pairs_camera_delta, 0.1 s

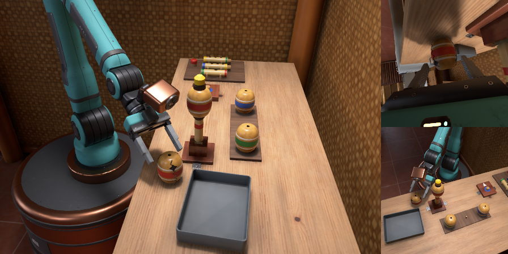R -68 66 868, 49 84 -22, 80 -34 50, 78. Camera 616, 0 -83 -56

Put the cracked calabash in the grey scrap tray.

position x=+14 y=+34 z=+1 rotation rx=-0.1 ry=+0.1 rz=-0.1
